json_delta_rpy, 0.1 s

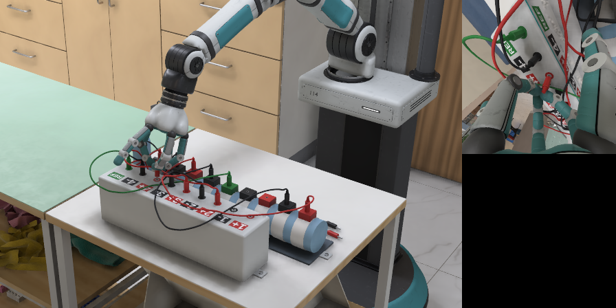R 821 -87 158, 42 -3 -91, -5 100 -6, 0, tips 0 -7 135, 98 -32 140, 5 6 136, -6 5 135, -98 -32 140. Base. Camera 1972 957 1006, -72 -52 -46, -59 81 1

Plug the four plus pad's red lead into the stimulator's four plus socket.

{"arm": {"position": {"x": -0.1, "y": 0.0, "z": -5.8}, "index": {"index_x": -1.5, "index_y": 0.5, "index_z": 1.1}, "little": {"little_x": 1.4, "little_y": 0.3, "little_z": 0.6}}}
